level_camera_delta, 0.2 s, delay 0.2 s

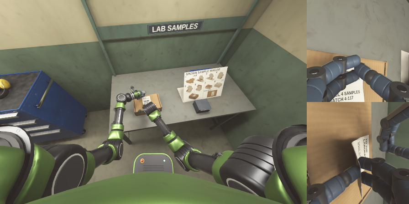R -55 773 462, -18 54 82, -14 -84 52, 0, tips 0 -4 144, 12 8 146, -12 7 146. L -89 757 554, 41 72 57, 79 -59 17, 0, tips 0 4 145, 12 -5 146, -12 -4 146. Base. Head 0 58. Camera 891, 0 85 53, 100 0 0

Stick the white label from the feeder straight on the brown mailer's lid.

R500503498499500500501t500519490i500477487m500479489 L517530498500500500501t500499500i500502499m500502499 B500500500
